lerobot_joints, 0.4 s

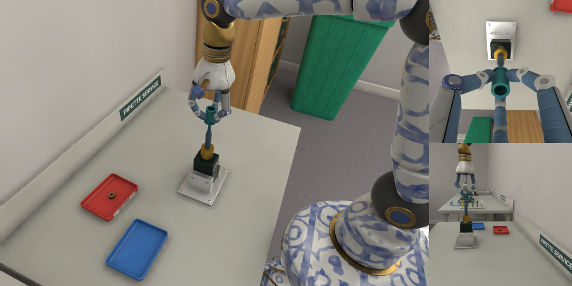R joints 14 14 6 94 -2 72 22, 491 -69 1026, 0 0 -100, 87 -49 0, 19, tips 0 -17 146, 15 9 145, -15 8 145. Torso joints 468. Base. Camera 319 432 1433, 21 -69 -69, -93 -37 9
{"j1.pos": 14.4, "j2.pos": 14.5, "j3.pos": 6.4, "j4.pos": 94.1, "j5.pos": -1.8, "j6.pos": 71.8, "j7.pos": 21.8, "grip.pos": 13, "thumb_x.pos": 0.0, "thumb_y.pos": -17.4, "thumb_z.pos": 145.6, "index_x.pos": 15.2, "index_y.pos": 8.6, "index_z.pos": 145.3, "middle_x.pos": -15.2, "middle_y.pos": 8.4, "middle_z.pos": 145.2, "t1.pos": 467.9, "forward.pos": 0.0, "left.pos": 0.0, "turn_left.pos": 0.0}

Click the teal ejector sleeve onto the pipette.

{"j1.pos": 14.2, "j2.pos": 15.2, "j3.pos": 6.3, "j4.pos": 96.5, "j5.pos": -1.9, "j6.pos": 68.6, "j7.pos": 22.0, "grip.pos": 10, "thumb_x.pos": 0.0, "thumb_y.pos": 11.6, "thumb_z.pos": 126.6, "index_x.pos": -19.8, "index_y.pos": -10.4, "index_z.pos": 116.3, "middle_x.pos": 18.8, "middle_y.pos": -11.6, "middle_z.pos": 116.1, "t1.pos": 467.9, "forward.pos": 0.0, "left.pos": 0.1, "turn_left.pos": 0.0}
